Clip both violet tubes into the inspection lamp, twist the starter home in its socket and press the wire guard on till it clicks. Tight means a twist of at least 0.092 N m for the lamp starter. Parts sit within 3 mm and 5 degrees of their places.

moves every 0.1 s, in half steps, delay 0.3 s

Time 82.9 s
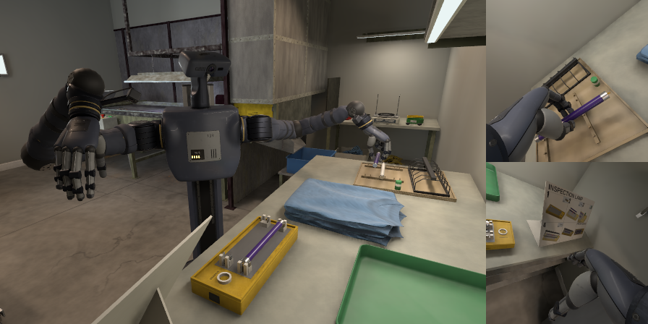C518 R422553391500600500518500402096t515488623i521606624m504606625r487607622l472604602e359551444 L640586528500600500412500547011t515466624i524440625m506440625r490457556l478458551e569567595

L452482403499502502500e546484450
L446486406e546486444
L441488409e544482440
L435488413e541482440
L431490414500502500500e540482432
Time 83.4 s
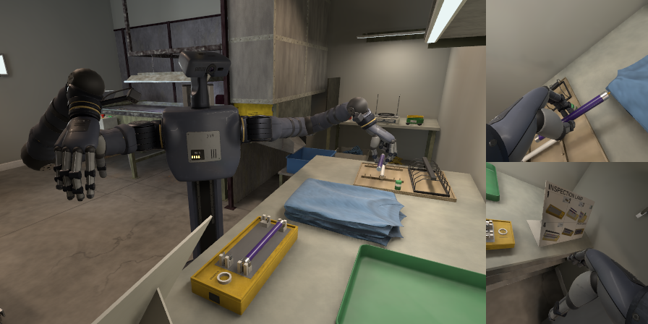C518 R422553391500600500518500402096t515488623i521606624m504606625r487607622l472604602e359551444 L628580498500600500413500548011t515466624i524440625m506440625r490457556l478458551e584561580

L427492416
L426494418
L425496422
L421496426
L417498428500502500500
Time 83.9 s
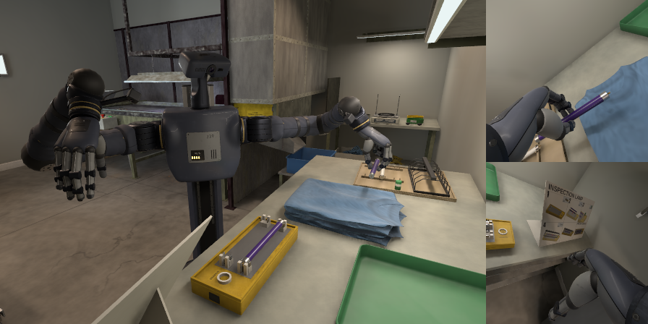C518 R422553391500600500518500402096t515488623i521606624m504606625r487607622l472604602e359552444 L610577474500600500413500549011t515466624i524440625m506440625r490457556l478458551e595555561

L415500427
L415500430
L414500431e501478392
L413502433502502501500
L412502434
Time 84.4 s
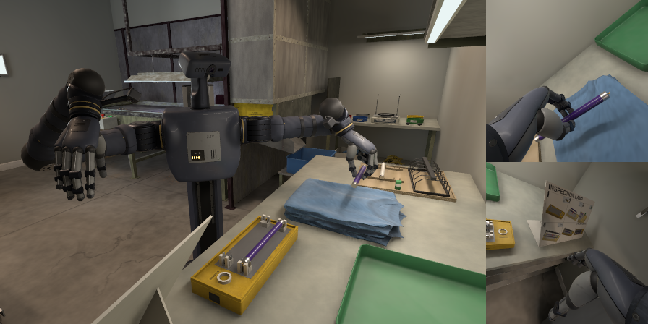C518 R422553391500600500518500402096t515488623i521606624m504606625r487607622l472604602e359552444 L590577456500600500413500550011t515466624i524440625m506440625r490457556l478458551e600552539

L410506436
L410506436e468476396
L409506437e460456405
L408506442e451446410
L406508443499502502500e443444416
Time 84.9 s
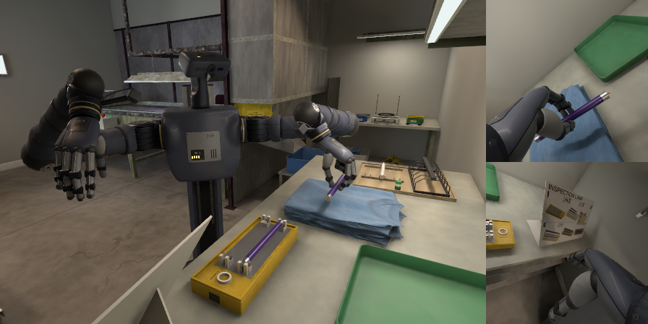C518 R422553391500600500518500402096t515488623i521606624m504606625r487607622l472604602e359551444 L565578438500600501414500550011t515466624i524440625m506440625r490457556l478458551e597547509

L405512445e433440421
L405512447498502499500e426450423
L404512449e420456428
L403516450e416468432
L403518456499502502500e416486435
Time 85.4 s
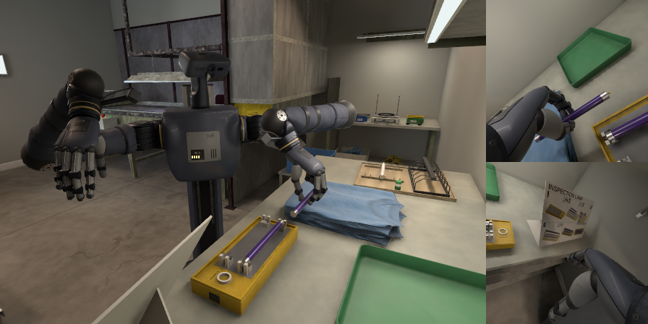C518 R422553391500600500518500402096t515488623i521606624m504606625r487607622l472604602e359551444 L537581420500600500414500551011t515466624i524440625m506440625r490457556l478458551e577531480

L405520460e419502441
L411520465
L430518477
L452512485
L477504493
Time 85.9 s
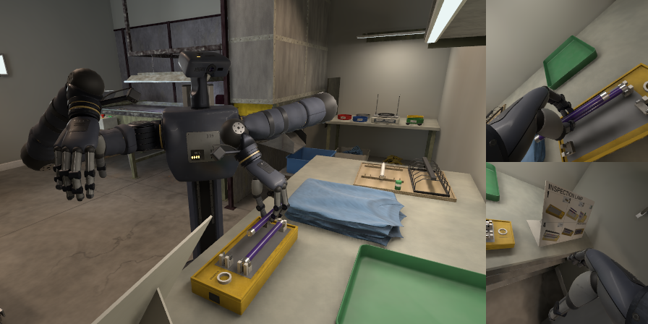C518 R422553390500600500518500402096t515488623i521606624m504606625r487607622l472604602e359551444 L513585408500600500415500552011t515466624i524440625m506440625r490457556l478458551e559527465

hold
L502500501
hold
L500502500
L500512500
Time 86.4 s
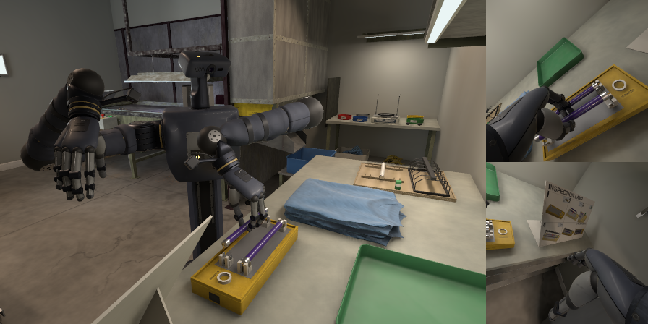C518 R422553391500600500518500402096t515488623i521606624m504606625r487607622l472604602e359551444 L502588405500600500415500552011t515466624i524440625m506440625r490457556l478458551e549529459

L500522500501498498500
L500522500i498509497m500508496
L500518500
L500514500
L500514500
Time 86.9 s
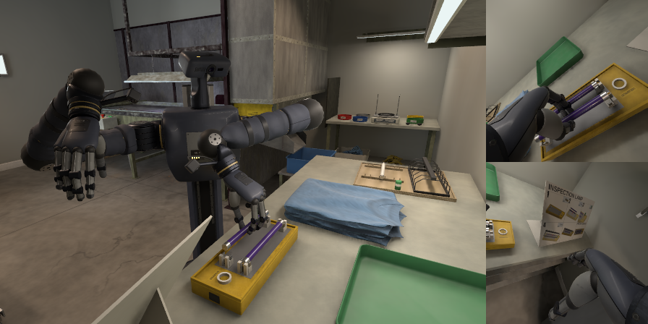C518 R422553391500600500518500402096t515488623i521606624m504606625r487607622l472604602e359551444 L502591405500600500414500552011t515466624i524440625m506440625r490457556l478458551e548531458

L500514500
L500512500
L502506501
hold
L500498500
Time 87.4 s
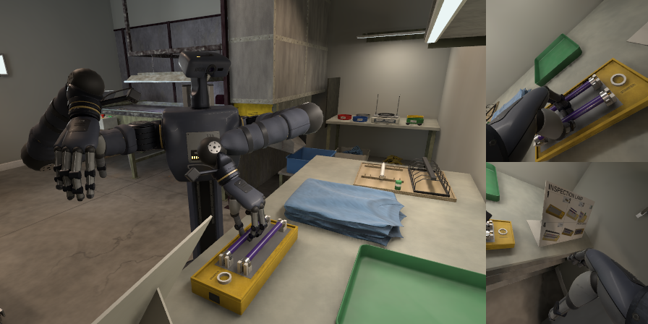C518 R422553390500600500518500402096t515488623i521606624m504606625r487607622l472604602e359551444 L502595404500600500414500552011t515466624i524441625m507440624r490457556l478458551e548533458

L500492500
hold
hold
hold
Lt501492498i499504499m499504499
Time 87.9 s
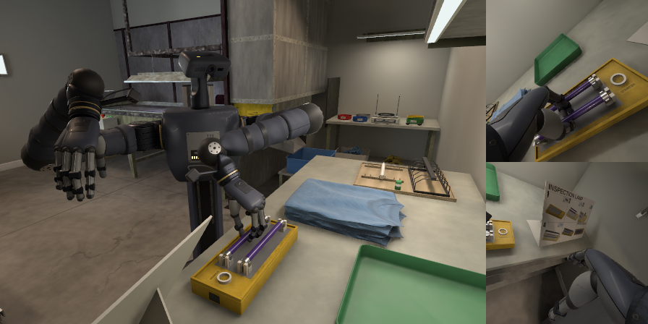C518 R422553390500600500518500402096t515488623i521606624m504606625r487607622l472604602e359551444 L502595404500600501414500552011t515466624i524441625m507440624r490457556l478458551e548533458

Lt499500500i500501500m500501500
Lt500501500i500499500m500499500
Lt500502500i500497500m500497500
Lt500503500i500496500m500496500
Lt500504500i500496500m500497500
Lm500498500r500501502l500500502
Lr500502506l501502505
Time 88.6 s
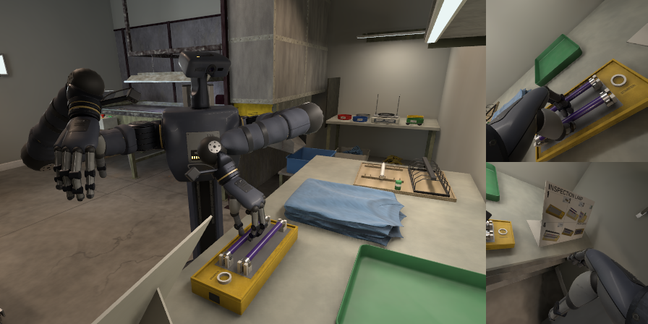C518 R422553391500600500518500402096t515488623i521606624m504606625r487607622l472604602e359551444 L502594404500600500414500552016t515469625i524438625m507438625r490457556l478458551e548532458

Li500499500r500501504l501503505
Lm499499500r500501507l501502505
L500488500l500500503e497486503
L502468501r500500504l500500502
L519458506t500501500i500499500m500499500r500500502l500500502
